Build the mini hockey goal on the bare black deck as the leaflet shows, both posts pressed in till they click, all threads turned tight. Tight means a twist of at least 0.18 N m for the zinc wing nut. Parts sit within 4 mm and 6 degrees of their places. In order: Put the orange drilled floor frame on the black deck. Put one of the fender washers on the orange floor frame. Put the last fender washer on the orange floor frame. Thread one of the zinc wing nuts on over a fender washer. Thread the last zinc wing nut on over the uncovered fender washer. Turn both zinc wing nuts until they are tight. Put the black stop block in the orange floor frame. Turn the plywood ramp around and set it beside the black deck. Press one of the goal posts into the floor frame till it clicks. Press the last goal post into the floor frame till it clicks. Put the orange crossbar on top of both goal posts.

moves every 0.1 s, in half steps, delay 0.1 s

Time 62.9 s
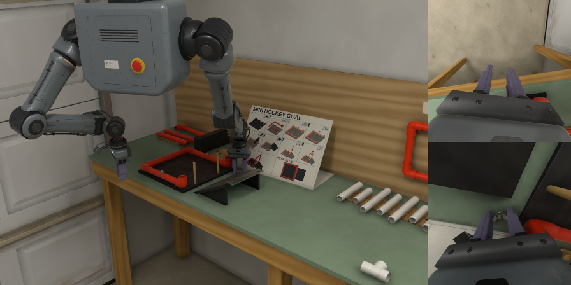C521 R521719720500600500405500530033e505624641 L399696669500600500459500591033e339615612

hold
R502486501500500500497
R502470501
R500452500
R499438497
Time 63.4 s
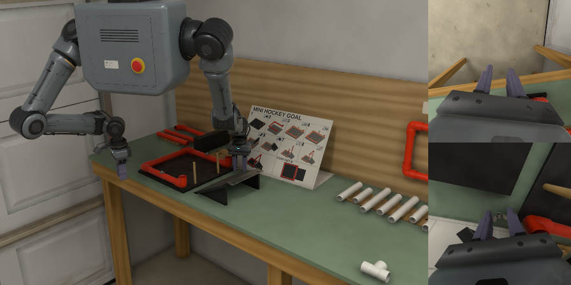C521 R521715721500600501405500530033e505625639 L399696669500600500459500591033e339615612

R501446498
R502464501
R500482500
hold
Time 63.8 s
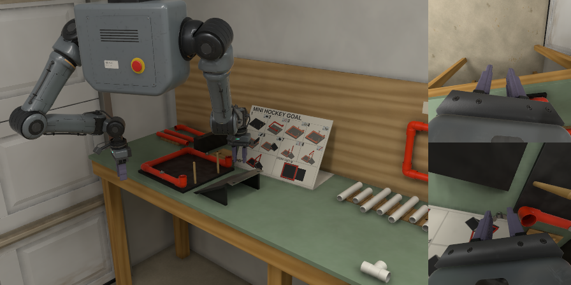C521 R521704721500600501405500530033e504627634 L399696669500600500459500591033e340615612

hold
hold
hold
Le506498492
Le516496474
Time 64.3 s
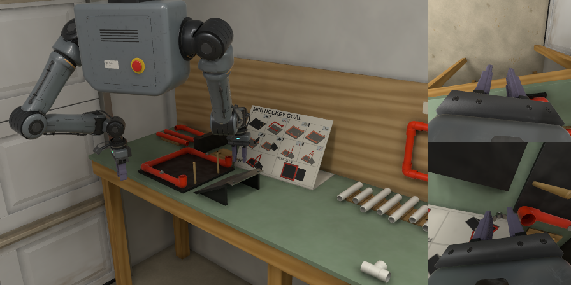C521 R521704720500600500405500530033e504627634 L399696669500600500459500591033e339615612

Le523494464
Le522494466
Le517494473
Le515494476
